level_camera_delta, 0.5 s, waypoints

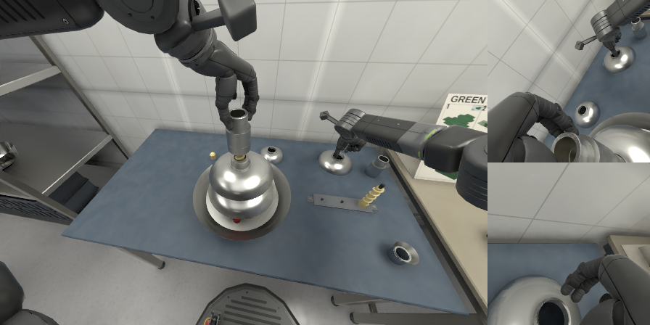R 400 489 502, 0 100 2, 81 -1 58, 49, tips 15 15 125, 24 78 125, 6 79 125, -10 40 66, -22 39 59. L -16 181 290, 0 100 0, -64 0 -77, 34, tips 15 -22 124, 24 -70 126, 6 -72 125, -10 -43 56, -22 -41 51. Base. Head 10 39. Camera 559, -2 74 68, 100 3 0

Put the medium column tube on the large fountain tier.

R500500500500500500501t500500500r500500500l500500499 L500512500500500500486t501478494i499511498m500512496r500501500l500500500 B500500500
